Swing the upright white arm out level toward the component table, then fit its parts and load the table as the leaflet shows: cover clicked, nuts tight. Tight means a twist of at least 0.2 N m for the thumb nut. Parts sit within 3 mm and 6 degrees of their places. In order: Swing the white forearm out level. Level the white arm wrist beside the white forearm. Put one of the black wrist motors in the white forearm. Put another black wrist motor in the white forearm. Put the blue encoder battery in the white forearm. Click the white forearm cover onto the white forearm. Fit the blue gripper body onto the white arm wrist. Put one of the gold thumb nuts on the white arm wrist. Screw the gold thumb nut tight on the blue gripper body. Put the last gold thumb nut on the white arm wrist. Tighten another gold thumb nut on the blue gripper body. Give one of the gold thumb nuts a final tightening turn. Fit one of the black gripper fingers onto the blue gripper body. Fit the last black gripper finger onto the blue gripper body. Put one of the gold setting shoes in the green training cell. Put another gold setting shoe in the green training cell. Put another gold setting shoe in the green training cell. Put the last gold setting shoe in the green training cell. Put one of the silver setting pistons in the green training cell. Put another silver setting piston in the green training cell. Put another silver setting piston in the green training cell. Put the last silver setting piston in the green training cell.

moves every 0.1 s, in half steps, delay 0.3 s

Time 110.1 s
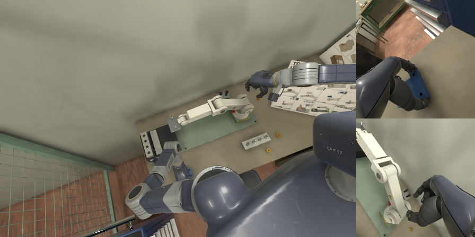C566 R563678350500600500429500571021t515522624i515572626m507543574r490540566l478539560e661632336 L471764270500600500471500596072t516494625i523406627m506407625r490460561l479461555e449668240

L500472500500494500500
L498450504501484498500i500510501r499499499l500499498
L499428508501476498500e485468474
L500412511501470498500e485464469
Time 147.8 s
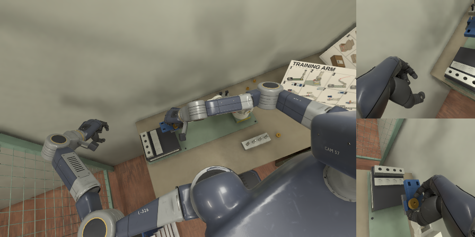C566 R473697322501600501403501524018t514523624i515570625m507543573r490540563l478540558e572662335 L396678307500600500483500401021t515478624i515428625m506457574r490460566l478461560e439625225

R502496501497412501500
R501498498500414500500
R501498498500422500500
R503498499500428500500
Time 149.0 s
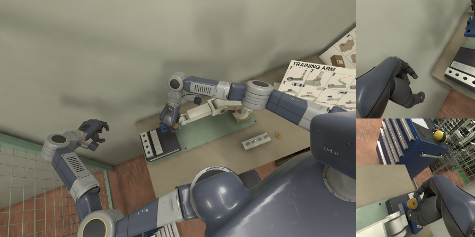C566 R472697322500600500453500412018t514523624i515570625m507543574r490540566l478539560e556648329 L396678308500600500483500401021t515478624i515428625m506457574r490460566l478461560e439625225

Rt500499500i500495500
Rt500501500i500499500
Rt501508498i501493498m500500499r500500499l500500499
Rt501516496i502487496m500500497r500500497l501500497
Rt502521493i503481493
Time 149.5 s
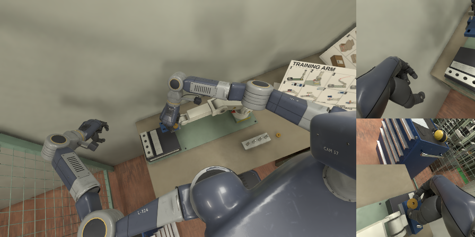C566 R472697322500600500453500412013t515526625i515565626m507543574r490540566l478539560e556648329 L395678307500600500483500401021t515478624i515428625m506457574r490460566l478461560e439625225

R504498500500512500500t502520494m500500497r500500497l501501497
R505498498502540501500i503481493m500500497r500500497e543526532
R505498498502564501500m500500497r500500497l500500498
R505498498499576502500t503520494i503482494m500500497r500500497l500500498
R505498498499584502500
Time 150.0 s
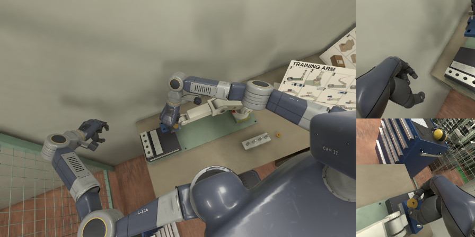C566 R472697322500600500447501415010t514529624i515563625m507543570r490540562l479540556e560651332 L395678307501600500483500401021t515478624i515428625m506457574r490460566l478461560e439625225

R503498497500590500500m500500497r500501497l500501498e540546503
R503498497500592500500e522550486
R503498497499592502500t504519494i503481493m500500497l500501498
R501498498502594501500
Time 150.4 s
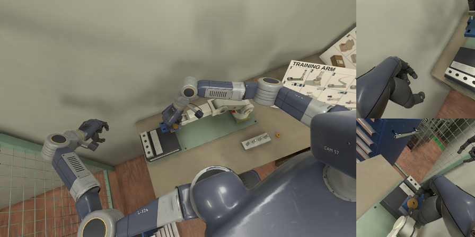C566 R473697322500600501412501452009t514529624i515564625m507544567r490540559l479540554e571657337 L396678308500600500483500401021t515478624i515428625m506457574r490460566l478461560e439625225

R501498498502596501500m500501498r500501499
R501498498502596501500
R501498498502596501500
R499496497503596499500i503482494r499501499l500501499e431478452
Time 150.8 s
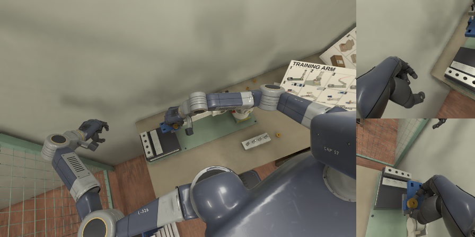C566 R473697322500600500404500527010t514529624i515563625m507544564r490541557l478541552e572665333 L396678307500600500483500401021t515478624i515428625m506457574r490460566l478461560e439625225

R498496499503596499500
R500496500502598501500
R501496498500574500500t503510497i502491497
Rt501500500i500499500l500499500
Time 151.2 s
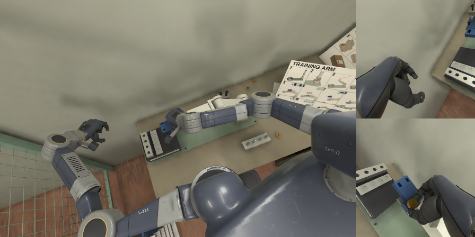C566 R473697322500600500445500584010t513529624i515563625m507545563r490542556l478542551e559663323 L396678307500600500483500401021t515478624i515428625m506457574r490460566l478461560e439625225

R503496497501498498500t501498500i500501500r501500500
R505496498503480499500t501497500i500502500
R505498498501456498500t500496500i500503500e527508532
R503500499500424500500
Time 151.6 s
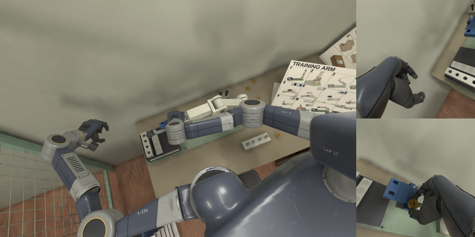C566 R472697322500600500483500599012t513528624i515565625m507545563r490542556l478542551e553660317 L395678307501600500483500402021t515478624i515428625m506457574r490460566l478461560e439625225

R503500499500402500500
R504500500500396500500t501499500m500499505r500498503l501499503
R504498500500396500500i500501500m500498507r500498506e559508546
R503498499498398499500m499499507l501499506
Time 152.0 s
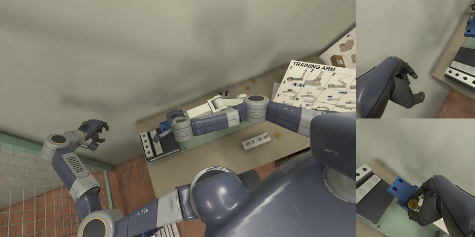C566 R472697322500600500443500582017t513524624i515568625m507545563r491542556l478541551e563664326 L395678307500600500483500401021t515478624i515428625m506457574r490460566l478461560e439625225

R503496499498400499500m499500506l500500504
R502498501499404502500m500500502r499500502l500500502
R502498501499408502500t501500501m500500502r499500502l500500502e494472515
R502498501498408499500m500501502r500500502
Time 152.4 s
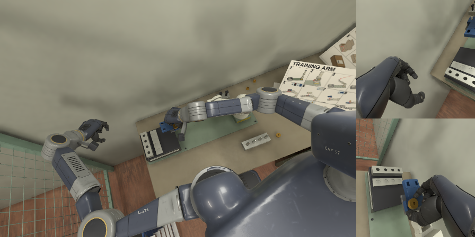C566 R473697322501600501404501528017t514524624i515569626m507543569r491540561l478540555e572665333 L396678308500600500483500401021t515478624i515428625m506457574r490460566l478461560e439625225

R502498501498410499500t501500500r500500502
R502498496497416501500r500500502l500500501
R502496496499424502500m500500501r500500502
R503496499500430500500l501499501
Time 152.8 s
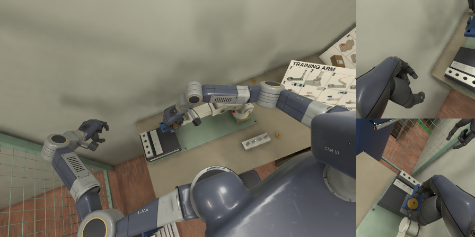C566 R473698323501600501412501452018t515524625i515570626m506543573r490540564l478540558e568658335 L396678308500600500483500401021t515478624i515428625m506457574r490460566l478461560e439625225

R505498498500452500500
hold
hold
R504498500t500502500i500497500
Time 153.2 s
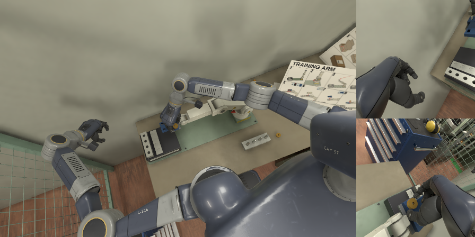C566 R472697322500600500450501413018t515524624i515570626m506543574r490540566l479539559e556649328 L395678307500600500483500401021t515478624i515428625m506457574r490460566l478461560e439625225

Rt500505500i500494500
hold
Rt500504500i500494500
Rt500501500i500497499
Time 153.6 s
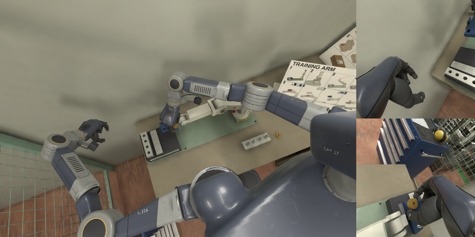C566 R473697322500600500453500412017t515524624i515569626m506543574r490540566l479539560e556649328 L396678308500600500483500401021t515478624i515428625m506457574r490460566l478461560e439625225

Rt500509498i501490497m500500499r500500499l500500499
Rt501517495i502484494m500500497r500500497l500500497
Rt502520493i503481493
R504498500500502500500t502519494m500500497r500500497l501500497
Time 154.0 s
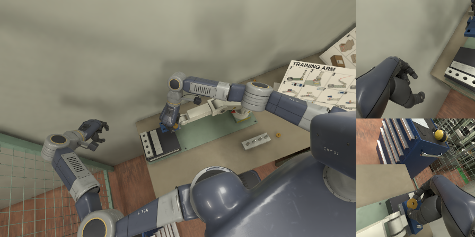C566 R472697322500600501453501412012t515527625i515564626m506543574r490540566l479539560e555649328 L395678307500600500483500401021t515478624i515428625m506457574r490460566l478461560e439625225

R504498500500524500500t502519494i503481493m500500497r500500497
R504498500500552500500m500500497r500500497l501501498e554538535
R505498498499568502500m500500497r500500497l500500498
R505498498501580503500
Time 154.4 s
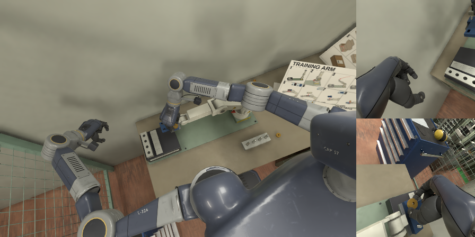C566 R472697322501600501447501415010t515529624i515563625m507544570r490540562l479539556e558651330 L395678307501600500483500401021t515478624i515428625m506457574r490460566l478461560e439625225

R505498498500588500500m500500497r500501497l500500498
R503498497500590500500e536536503
R503498497500590500500t503519494m500500497l500501498
R503498497502592501500
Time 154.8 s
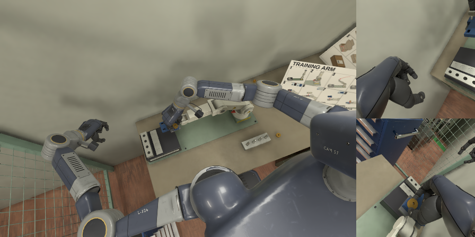C566 R472697322500600501413501451010t514529624i515563625m507544567r490540559l479539554e568658335 L396678308501600500483500401021t515478624i515428625m506457574r490460566l478461560e439625225

R503498497502596501500m500501498r499501499l500501499
R503498499502596501500
R503498499502596501500
R501496498502596501500r500502499l500501499
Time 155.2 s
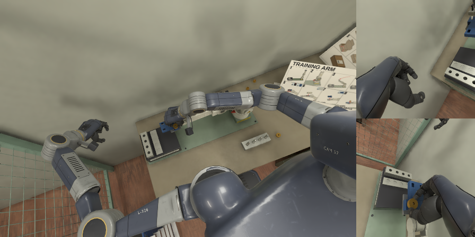C566 R473697322500600500401500517010t514529624i515563625m507544564r490541557l479540552e574664335 L395678307500600500483500401021t515478624i515428625m506457574r490460566l478461560e439625225

R501496498500596500500
R501496498501596498500e426470441
R501496498503592499500t504516495i503485495
R502496496503558499500t502506499i501494499
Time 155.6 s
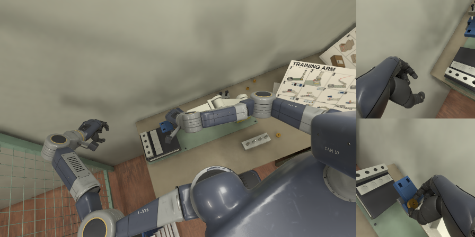C566 R473698322499600499444500583010t514529624i515563625m507545563r490543556l478542551e562664325 L396678307500600500483500401021t515478624i515428625m506457574r490460566l478461560e439625225

R503496497501516498500t500499500i500501500
R503496497501488498500t501498500i500501500
R503498497501472498500t501497500i500502500
R503498497500444500500t501497500i500502500e538514539
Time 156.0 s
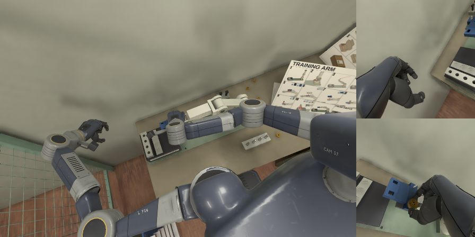C566 R473697322500600500483500599012t513528624i515565626m507545563r490543556l478542550e553660317 L395678307501600500483500401021t515478624i515428625m506457574r490460566l478461560e439625225

R503500499500414500500t500497500i500502499
R504500500500398500500
R504500500498396499500i500501500m500499503r500499502l500499501e565514551
R504498500500396500500t501500500i500501500m500500506r500498506l501498505
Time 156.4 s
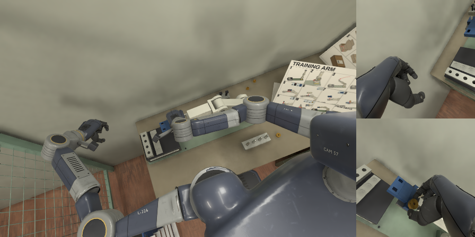C566 R472697322500600501445499583016t514525624i515568625m507545563r490543556l478542550e561663325 L395678307500600500483500401021t515478624i515428625m506457574r490460566l478461560e439625225

R503498499500398500500m500500506r500499504l500499504
R503498499500402500500i500501500m499500506r500497504l500500504
R502498501500406500500m499499505r500498504l501499504
R502498501497408501500l501499504e485466513
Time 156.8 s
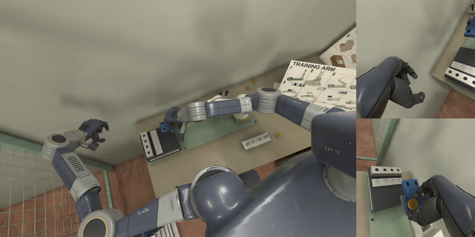C566 R473697322501600501405500530017t514524624i515569625m507544567r490541560l478540554e571665332 L396678308500600500483500401021t515478624i515428625m506457574r490460566l478461560e439625225

R503498499497408501500m500500502
R502498501498412499500r500501502
R503498499498420499500l500500501
R503496497500426500500
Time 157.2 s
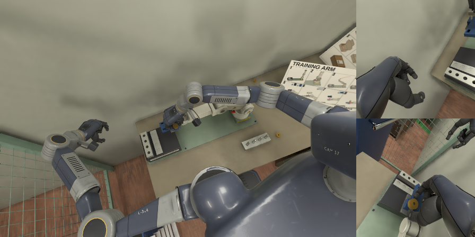C566 R473697322500600501408501461017t515524624i515570625m506543573r490539564l479539558e572661336 L395678307500600500483500401021t515478624i515428625m506457574r490460566l478461560e439625225

R503496497499438502500m500500501
R503496497499464502500
R505498498
hold
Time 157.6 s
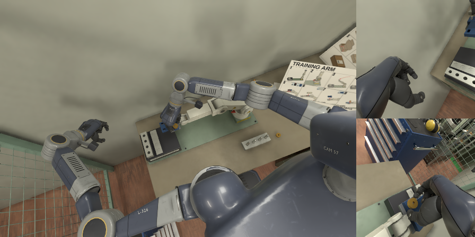C566 R472697322500600500449500414018t515524624i515570625m506543574r490540566l479539560e557650329 L395678307500600500483500401021t515478624i515428625m506457574r490460566l478461560e439625225

hold
hold
hold
R502500495
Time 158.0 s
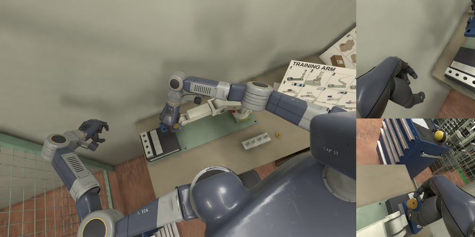C566 R472697322500600500454500411018t515524624i515570625m506543574r490540566l479539560e556649328 L396678307500600500483500401021t515478624i515428625m506457574r490460566l478461560e439625225

hold
hold
hold
R505500498
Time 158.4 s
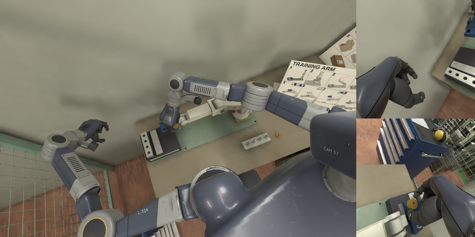C566 R472697322500600500453500412018t515524624i515570625m506543574r490540566l479539560e556649328 L395678307500600500483500401021t515478624i515428625m506457574r490460566l478461560e439625225

R505502498t500503500i499497500
Rt500504500
Ri500496500
R503498497t500498500i500496500
Ri500496500
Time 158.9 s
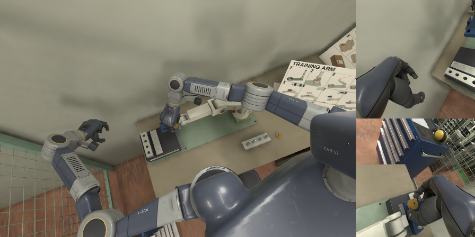C566 R473698322500600500453500412015t515526624i515568625m506543574r490540566l479539560e556649328 L395678307500600500483500401021t515478624i515428625m506457574r490460566l478461560e439625225

Ri500496500
Ri500495500
Ri500499500
Rt501508499i501493498m500500499r500500499l500500499
Rt501515497i502487495m500500497r500500497l501500497
R504498500500504500500
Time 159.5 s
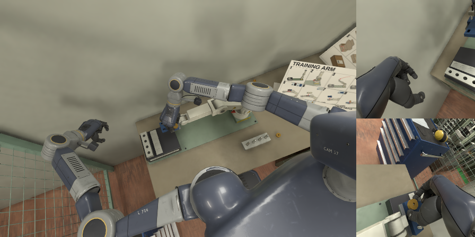C566 R472698322500600500453500411014t515524624i515563626m506543574r490540566l479539560e556649328 L395678307500600500483500401021t515478624i515428625m506457574r490460566l478461560e439625225

R504500500500530500500t501513497i502486496m500500497r500500497l501501497
R505498498500556500500m500500497r500500497e556540536
R505498498500572500500t501514497i502486496m500500497r500500497l500500498
R504500500500582500500t503516496i503484495m500500497r500500497l500500498
R505500498501588503500t504518495i503481493m500500497l500500498
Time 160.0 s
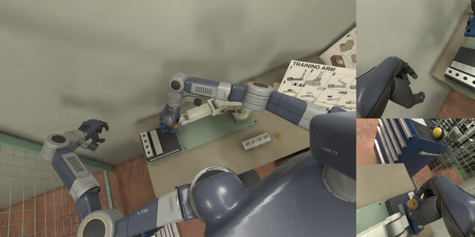C566 R472698322500600500440501420011t514527624i515562625m506543571r490540562l479540556e562654332 L395678307501600500483500401021t515478624i515428625m506457574r490460566l478461560e439625225

R505500498501590503500m500500497r500501497l500501498e533540499
R503498497500592500500t505518495m500500497l500501498
R503498497500594500500m500500497l500501498
R503500497500594500500m500501498r499501499
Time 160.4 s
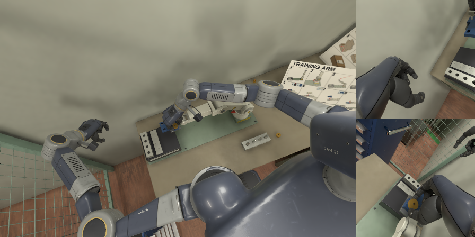C566 R472698322500600501405500469010t513528624i515562625m506544567r490540559l479540553e573663336 L395678308501600500483500401021t515478624i515428625m506457574r490460566l478461560e439625225

R503500497500596500500
R503498499503596499500
R503498499503596499500m500501499r500502499
R503498499503596499500
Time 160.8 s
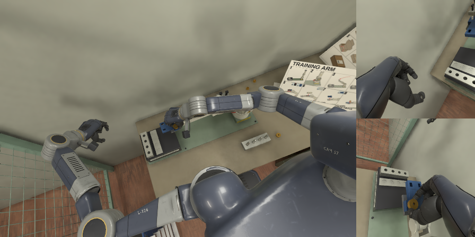C566 R473698322500600500404500529010t514528624i515562625m506544564r490541557l478541551e572666333 L395678307500600500483500401021t515478624i515428625m506457574r490460566l478461560e439625225

R501498498503596499500e426466441
R502498496502588501500t503513497i502487496
R503498497500550500500t501504499i500496499r500499500
R502498496501508498500t501499500i500501500
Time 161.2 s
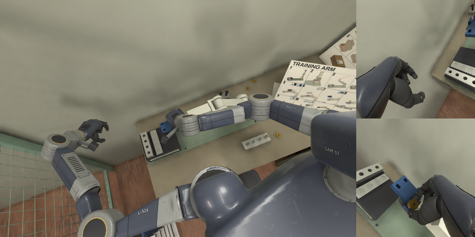C566 R473698322500600500447500585011t514527624i515562625m506545563r490543556l478541551e561664324 L395678307500600500483500401021t515478624i515428625m506457574r490460566l478461560e439625225

R503498497501484498500t501498500i500502500
R503498497501468498500t501497500i500503500
R503500497500438500500t500496500i500503500
R503500499500410500500t500498500e563524556
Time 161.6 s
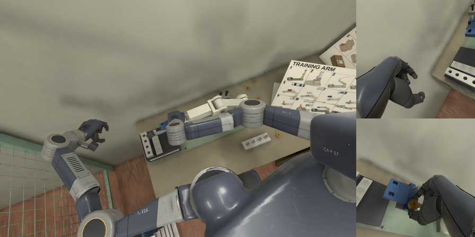C566 R472698322500600500480499598014t513526624i515564626m506545563r490542556l478541551e554661317 L395678307501600500483500401021t515478624i515428625m506457574r490460566l478461560e439625225

R504498500500396500500t501500500i500503500m500499504r500499504l500500502
R504498500500394500500m500499506l500499503
R504500500498398499500m500500506r500497504l501498506e552502541
R503498499498400499500m500501504r500499505
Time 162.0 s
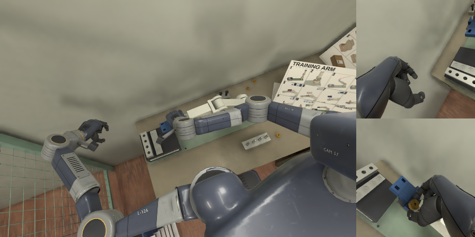C566 R472698322500600501442500581018t514523624i515567626m506545563r490542556l478541551e562664325 L395678307500600500483500401021t515478624i515428625m506457574r490460566l478461560e439625225

R503496499500402500500m500500502l500500503
R503498499499406502500m500500502r500501503l500500502e501478518
R502498501497408501500m500500502r500500502l500500502
R502498501497408501500m500500502r500500502
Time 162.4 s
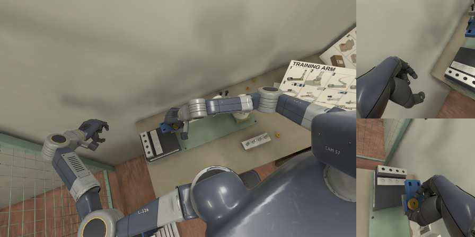C566 R473698322501600501400501508019t515524624i515570626m507545570r490540563l479539557e573665335 L396678308500600500483500401021t515478624i515428625m506457574r490460566l478461560e439625225

R503496499498412499500m500500502
R503498499500422500500
R501498498499428502500m500500502
R503498497499442502500
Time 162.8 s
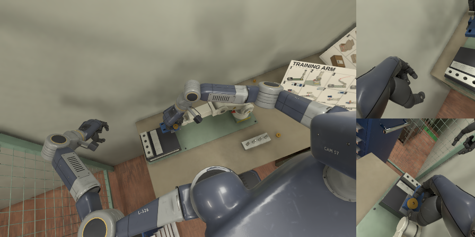C566 R473698322501600501413501450018t515524624i515570626m507545571r490540565l478539559e570660335 L395678308500600500483500401021t515478624i515428625m506457574r490460566l478461560e439625225

R504496495500470500500m500499501
hold
hold
Rt500504501i500494500
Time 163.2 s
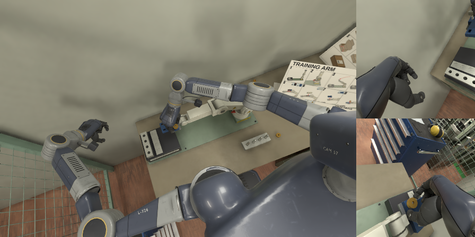C566 R472698322500600500453500412018t515524624i515570626m507544574r490540566l478539559e556649328 L395678307500600500483500401021t515478624i515428625m506457574r490460566l478461560e439625225

hold
Rt500505500i500494500
Rt500506499i500498499
R504498500t500504499i500495499
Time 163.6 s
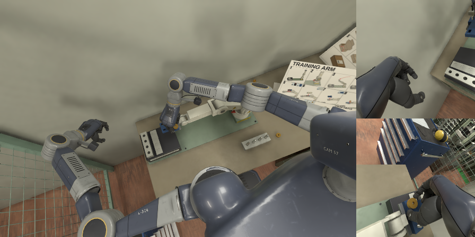C566 R473698322500600500454500411016t515524624i515568626m507543574r490540566l478539559e555649328 L396678308500600500483500401021t515478624i515428625m506457574r490460566l478461560e439625225

Rt501511497i502488497m500500498r500500498l501500499
Rt502518495i503481494m500500497r500500497l501500497
Rt502520493i504478492m500500497r500500497
R504498500502514501500t502520493m500500497r500500497l500500497
R504498500502542501500m500500497r500500497e544530530
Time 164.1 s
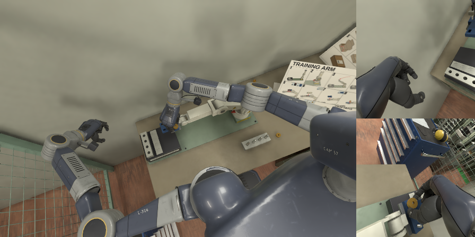C566 R472698322500600500453501412010t515529624i515564626m507544573r490540565l479539559e555649328 L395678307500600500483500401021t515478624i515428625m506457574r490460566l478461560e439625225

R505498498499562502500t502520494m500500497r500500497l500500498
R506498496499574502500m500500497r500500497l501501498
R506498496500584500500
R504498495500590500500t505519494m500500497r500501498l500501498
